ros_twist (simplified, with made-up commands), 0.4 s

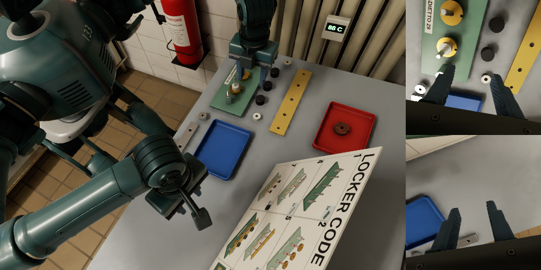R 487 -166 126, 0 1 -100, -25 -97 -1, 38. L 483 210 109, -2 0 -100, 100 -3 -2, 52. Base. Camera 650 -254 655, -33 39 -86, 89 44 -14

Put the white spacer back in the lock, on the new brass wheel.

right_twist: {linear: {x: 0.000, y: 0.000, z: 0.000}, angular: {x: 0.00, y: 0.00, z: 0.00}}
right_gripper: {position: 0.038}
left_twist: {linear: {x: 0.083, y: -0.111, z: -0.130}, angular: {x: 0.01, y: 0.00, z: 0.00}}
left_gripper: {position: 0.052}
cmd_vel: {linear: {x: 0.000, y: 0.000}, angular: {z: 0.000}}
